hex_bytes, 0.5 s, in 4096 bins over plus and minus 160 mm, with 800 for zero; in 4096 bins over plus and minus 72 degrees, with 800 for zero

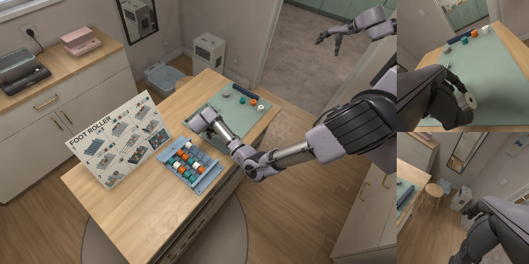R 658 636 986, 0 100 0, -50 0 86, 96, tips 15 -12 123, 26 105 124, 5 106 125, -16 106 122, -40 102 103. L 70 942 663, 11 99 -5, -32 -1 -95, 18, tips 15 -23 124, 22 -68 126, 5 -45 63, -12 -43 56, -28 -40 50. Base. Camera 1837, 0 81 58, 100 0 0

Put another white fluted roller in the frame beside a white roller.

800800800800800800000800800800800800800800800800800800800800800800640BF76ED868607927F5C80683280C80D7CB80A80080381E7FF80E8197FB803815800800800
